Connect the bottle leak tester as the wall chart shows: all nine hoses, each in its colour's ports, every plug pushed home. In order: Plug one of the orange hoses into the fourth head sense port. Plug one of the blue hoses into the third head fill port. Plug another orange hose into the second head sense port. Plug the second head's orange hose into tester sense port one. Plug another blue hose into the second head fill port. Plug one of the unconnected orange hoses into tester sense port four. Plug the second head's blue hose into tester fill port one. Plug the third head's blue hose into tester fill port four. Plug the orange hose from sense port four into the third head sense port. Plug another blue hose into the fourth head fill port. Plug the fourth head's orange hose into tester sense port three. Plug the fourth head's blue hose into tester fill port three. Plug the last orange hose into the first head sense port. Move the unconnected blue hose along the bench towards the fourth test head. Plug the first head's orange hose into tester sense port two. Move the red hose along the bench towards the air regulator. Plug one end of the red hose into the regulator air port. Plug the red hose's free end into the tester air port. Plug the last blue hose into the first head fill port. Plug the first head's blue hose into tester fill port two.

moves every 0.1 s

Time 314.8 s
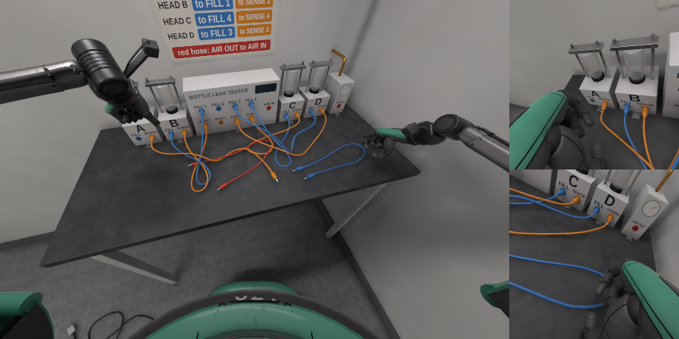C550 R604617359477597495479500598014t517527606i517567608m507544574r490540566l478539559e623557255 L428578355515597522582501442014t517473606i517433607m507456574r490460566l479461560e384528266 E500547

R492494492500495500500
R483488484499490501500
R477484478499484501500
R473483474499478502500e505490494
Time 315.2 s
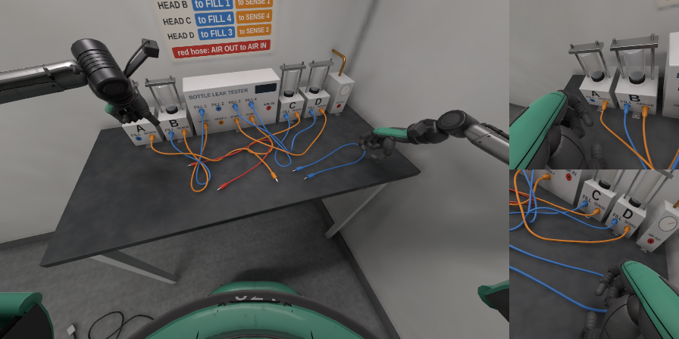C550 R597612352478597491462500592014t517527606i517567608m507544574r490540566l478539559e625555252 L428578355515597522582501442014t517473606i517433607m507456574r490460566l479461560e384528266 E500547

R470483471498474502500
R468483469498472503500
R468484470497472503500
R470486472497474502500
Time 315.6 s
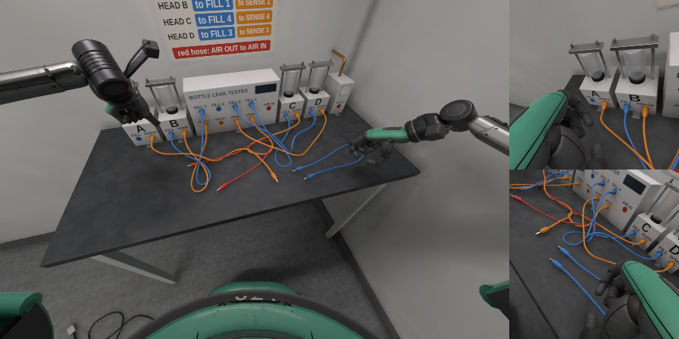C550 R584605339481596480429500570014t517527606i517567608m507544574r490540566l478539559e626552251 L428578355515597522582501442014t517473606i517433607m507456574r490460566l479461560e384528266 E500547

R473488475498478502500
R476490477498482502500
R479493480498488501500
R483495484499493500500
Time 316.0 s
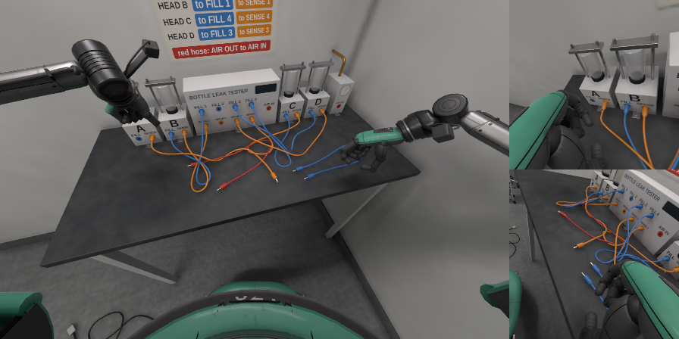C550 R575601330484595474415500553014t517527606i517567608m507544574r490540566l478539559e626553251 L428578355515597522582501442014t517473606i517433607m507456574r490460566l479461560e384528266 E500547

R491498490499496500500
hold
hold
hold
